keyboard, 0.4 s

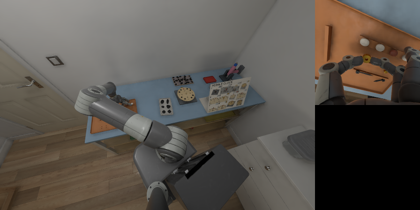R -379 890 559, 0 100 -1, 85 1 52, 17, tips 0 -23 158, 30 105 171, 0 17 160, -30 106 171. Base. Head -34 57. Camera 939, 0 83 55, 100 0 0

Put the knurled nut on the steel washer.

> d59 r32 w16 q12 x15
